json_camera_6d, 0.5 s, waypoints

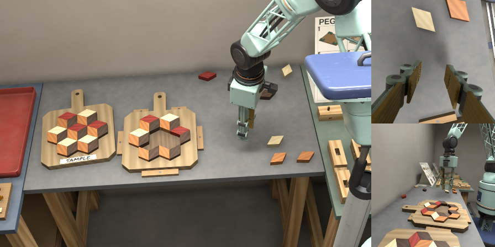R 197 16 1826, 5 65 76, -37 71 -59, 46. Base. Camera 2285, -6 -65 -76
{"arm": {"position": [0.197, 0.016, 1.826], "rotation": [0.926, 0.256, -0.277, -0.374, 0.714, -0.592], "gripper": 0.046}, "base": [0.000, 0.000, 0.000]}

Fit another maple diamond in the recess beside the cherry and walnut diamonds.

{"arm": {"position": [0.296, 0.024, 1.829], "rotation": [0.997, -0.015, -0.071, -0.035, 0.757, -0.653], "gripper": 0.046}, "base": [0.000, 0.001, 0.000]}
